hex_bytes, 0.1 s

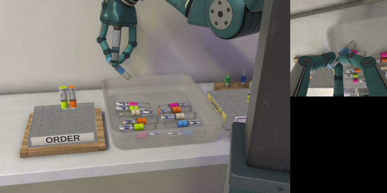R -73 300 857, -10 99 -2, 86 7 -50, 12, tips 0 -16 153, 8 5 150, -15 9 153. Base. Camera 427, 0 43 90, 100 -1 0

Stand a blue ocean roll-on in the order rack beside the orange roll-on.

7697C88178667537FAFFE800800800800800800800800800800800800
